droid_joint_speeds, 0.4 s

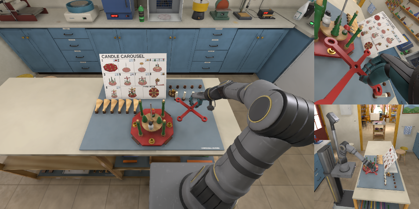R joints 48 20 30 114 39 39 -95, 467 -47 146, 0 0 -100, 71 71 0, 9, tips 13 29 104, 19 50 105, 5 50 105. Torso joints 576. Base. Head 0 52. Camera 15 158 721, 62 0 -78, 0 -100 0

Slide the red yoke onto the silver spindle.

[-0.21, -0.58, 0.17, 0.11, 0.06, 0.15, 0.55, 1.00, 0.000, 0.000, 0.000, 0.000, 0.000, 0.000, 0.000, 0.000, 0.000, 0.000, 0.000, 0.000, 0.000, 0.00, 0.00]
